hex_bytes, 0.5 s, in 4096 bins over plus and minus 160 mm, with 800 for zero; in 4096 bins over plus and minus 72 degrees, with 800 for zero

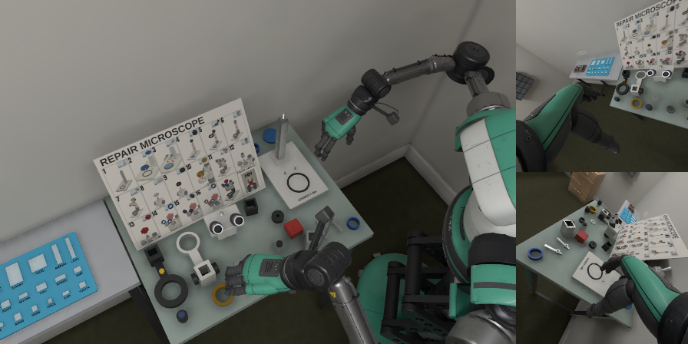R 244 1087 784, 0 100 0, -85 0 -53, 84, tips 15 -1 126, 23 96 126, 6 99 126, -10 40 66, -21 39 59. L 25 888 314, 0 100 0, 97 0 -25, 96, tips 15 12 123, 21 -106 124, 4 -106 125, -13 -107 122, -28 -104 102. Base. Camera 1229, 2 84 54, 100 -2 0

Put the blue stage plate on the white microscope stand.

2B97749B280080080037380182D7FD7FB7B480C8007818078017EE7FF7ED8027FE800800800800800800000800800800800800800800800800800800800800800800800800800
